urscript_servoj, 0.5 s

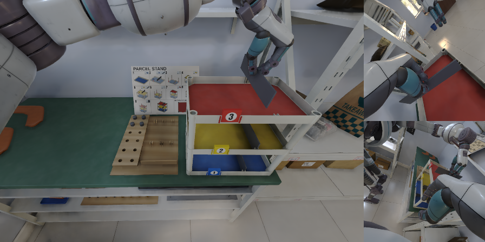R joints 7 74 59 113 122 -107 -41, 402 -528 402, 0 0 -100, 34 94 0, 33, tips 21 31 153, 29 85 155, 6 85 154. L joints 129 16 -81 96 97 -59 -12, 646 -247 415, 25 -6 -97, 3 100 -5, 0, tips 21 -47 152, 33 -65 155, 9 -65 154. Torso joints 451. Base. Head -1 42. Camera 214 -2 594, 74 -1 -67, -2 -100 0
servoj([0.1299, 1.2902, 1.0271, 1.9779, 2.1316, -1.8672, -0.7147]) # right
rq_move(183) # right
set_thumb([0.021, 0.031, 0.153]) # right
set_index([0.029, 0.085, 0.155]) # right
set_middle([0.006, 0.085, 0.154]) # right
servoj([2.2479, 0.2721, -1.4196, 1.6800, 1.6943, -1.0264, -0.2060]) # left
rq_move(255) # left
set_thumb([0.021, -0.047, 0.152]) # left
set_index([0.033, -0.065, 0.155]) # left
set_middle([0.009, -0.065, 0.154]) # left
set_torso([0.451])
set_base([0.000, 0.000, 0.0000])
set_head([-0.0162, 0.7338])

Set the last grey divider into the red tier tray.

set_index([0.029, 0.085, 0.154]) # right
servoj([2.2484, 0.2276, -1.4191, 1.6662, 1.6648, -1.0138, -0.1724]) # left
set_thumb([0.025, -0.072, 0.142]) # left
set_index([0.031, -0.051, 0.149]) # left
set_middle([0.008, -0.053, 0.148]) # left
set_base([0.000, 0.000, 0.0003])
set_head([-0.0139, 0.7338])
